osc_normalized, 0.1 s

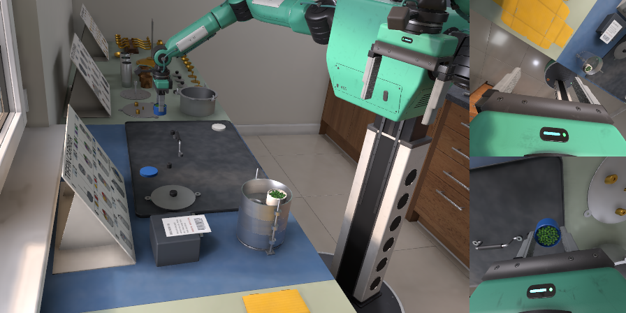R 376 -773 861, 0 0 -100, -32 -95 0, 52. L 531 330 1287, 0 0 -100, 0 -100 0, 110. Base. Camera 1168 691 1504, -57 -68 -46, -80 60 10

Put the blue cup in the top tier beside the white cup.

[0.021, 0.125, 0.075, 0.000, 0.000, 0.000, 0.23, 0.000, 0.000, 0.000, 0.000, 0.000, 0.000, -1.00, 0.000, 0.000, 0.000]
